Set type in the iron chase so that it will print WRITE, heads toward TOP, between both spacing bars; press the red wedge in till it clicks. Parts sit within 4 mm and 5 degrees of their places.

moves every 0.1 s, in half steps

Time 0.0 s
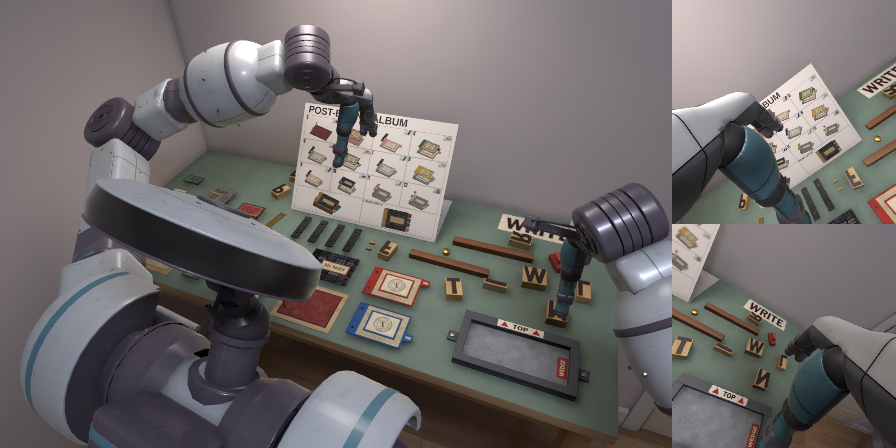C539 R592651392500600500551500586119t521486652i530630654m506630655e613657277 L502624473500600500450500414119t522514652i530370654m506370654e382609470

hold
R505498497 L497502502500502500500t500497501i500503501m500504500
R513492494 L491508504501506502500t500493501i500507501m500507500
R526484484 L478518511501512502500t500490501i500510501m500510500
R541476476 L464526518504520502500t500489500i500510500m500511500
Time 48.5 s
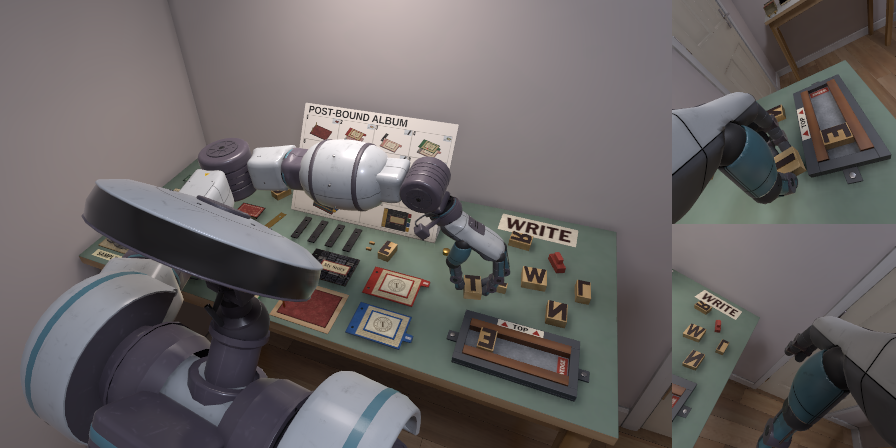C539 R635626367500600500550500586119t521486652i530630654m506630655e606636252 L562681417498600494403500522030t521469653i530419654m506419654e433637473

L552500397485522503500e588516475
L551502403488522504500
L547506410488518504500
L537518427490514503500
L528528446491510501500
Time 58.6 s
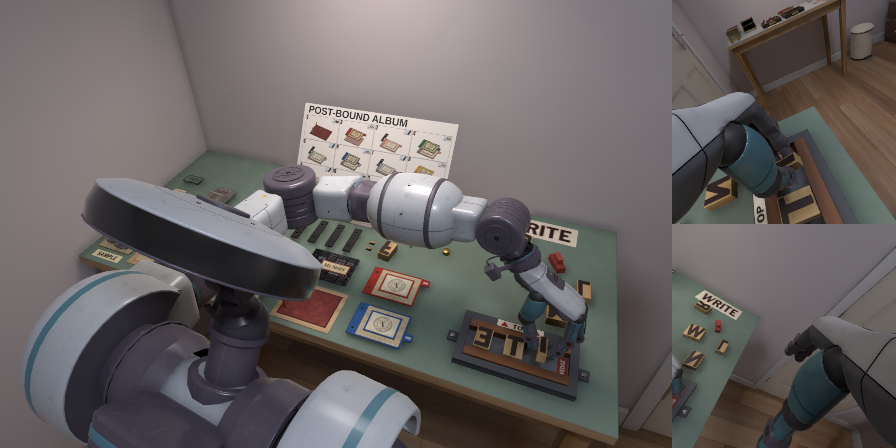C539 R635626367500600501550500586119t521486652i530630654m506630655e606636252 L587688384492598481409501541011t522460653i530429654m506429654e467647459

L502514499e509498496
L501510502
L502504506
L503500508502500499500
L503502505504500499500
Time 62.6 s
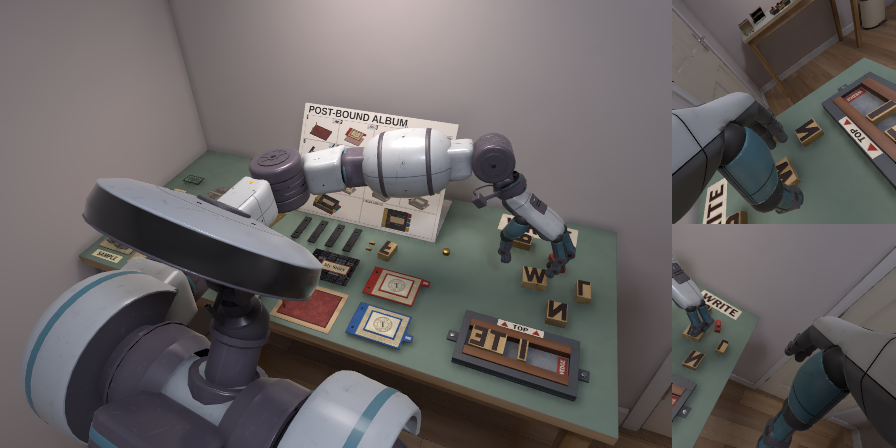C539 R635626367500600501551500586119t521486652i530630654m506630655e606636252 L593678435499600500411499545071t521488653i530397654m506397654e461639462

L534502611e532506482
L534508611502502499500e541504478
L532516607502502499500e543504474
L528530595e545510473
L525538580e544512472
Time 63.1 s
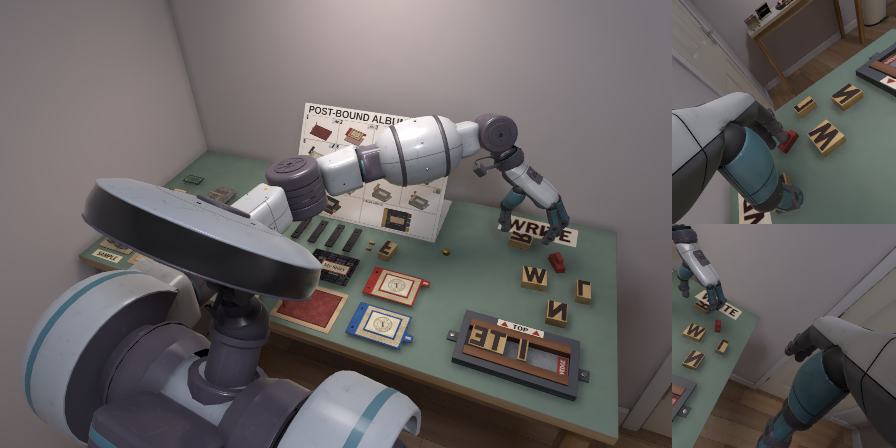C539 R635626367500600500551500586119t521486652i530630654m506630655e606636252 L601681462500600499412500547071t521488653i530397654m506397654e471641456

L518536556e535508477
L511524534
L505510514
L501504504
L500500500502502499500
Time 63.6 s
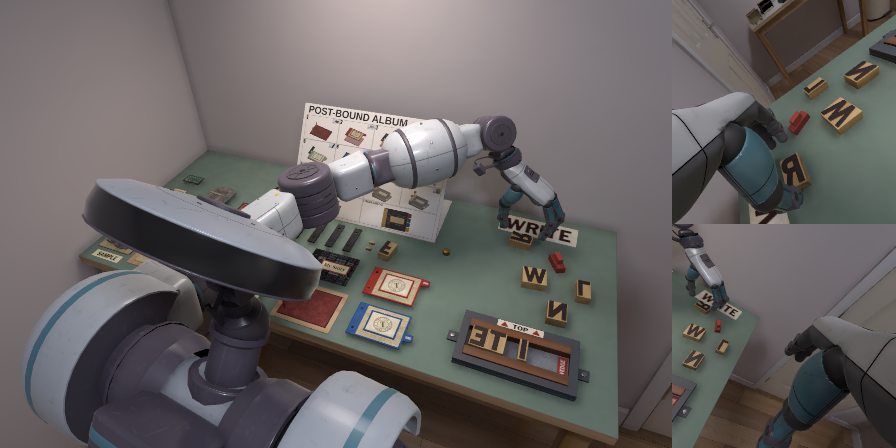C539 R635626367500600501550500586119t521486652i530630654m506630655e606636252 L604687470500600500412500547071t521488653i530397654m506397654e476642453

hold
hold
L502516499t500497500i500502500m500501500
L503532498501502502500t500493500i500506500m500504500e507506495
L502542499e508504497
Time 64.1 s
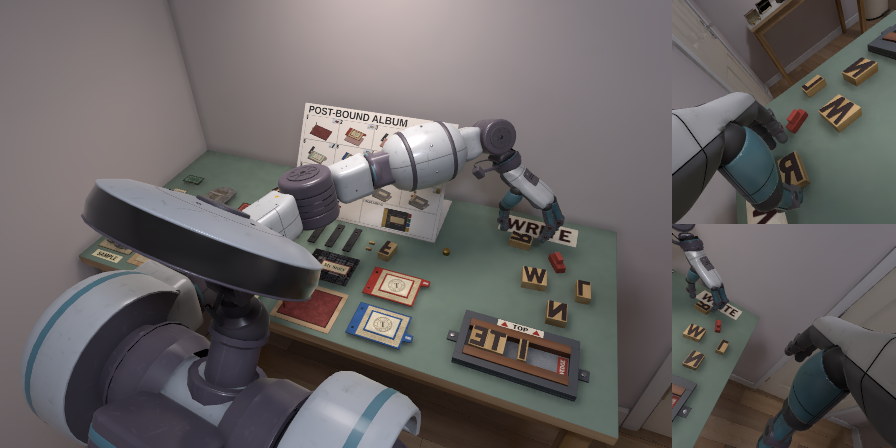C539 R635626367500600501550500586119t521486652i530630654m506630655e606636252 L604690470500600500413500548066t522485653i530399654m506398654e477643452

L503534500t500495500i500505500m500504500e503502498
L501526502t500496500i500505500m500504500
L500516500m500504500
Lt500497500i500505500m500504500
Lt500497500i500504500m500504500
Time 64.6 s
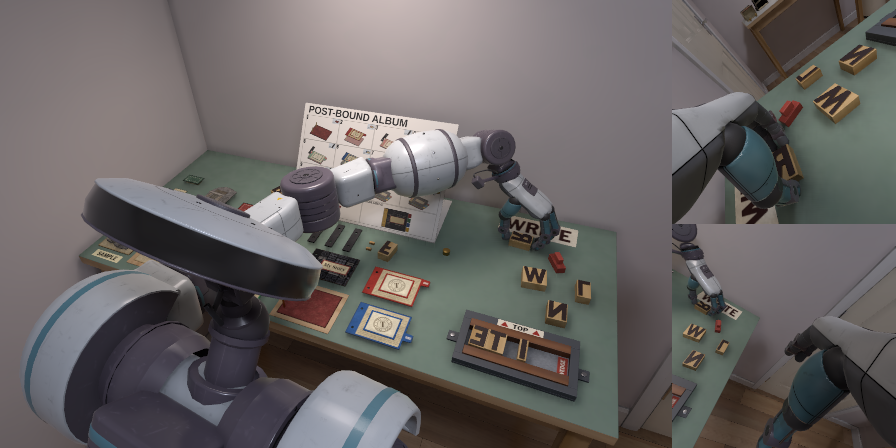C539 R635626367500600501550500586119t521486652i530630654m506630655e606635252 L604696470500600501413499549053t522479653i530407654m506404654e477645452

Lt500497500i500504500m500504500
Lt500501500i500499500m500504500
Lm500504500
Lm500504500
L500498500t500495500i500503500m500499500
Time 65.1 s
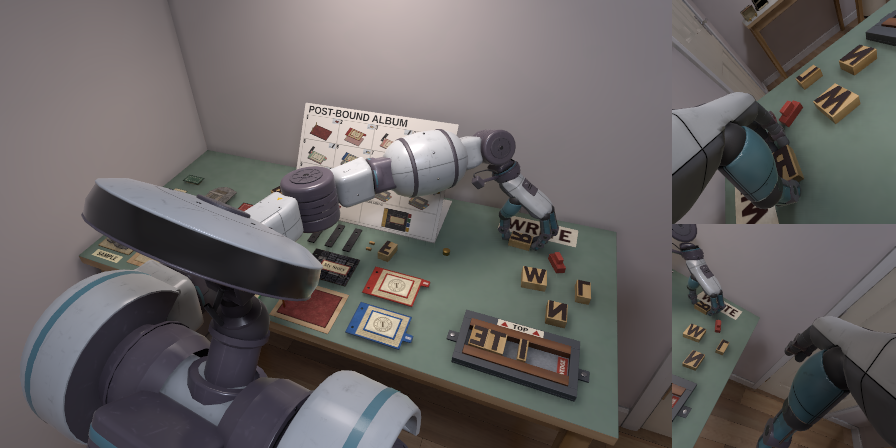C539 R635626367500600501550500586119t521486652i530630654m506630655e606635251 L604696470500600501413499549051t522480653i530407654m506410654e477645452

L500496500t500487499i500507499m500500499
L500490500t501481497i500511498m500503499
L499482498i499511498m500506499
L497466495500498500500t501483497i499512498m500507499
L494452492500494500500
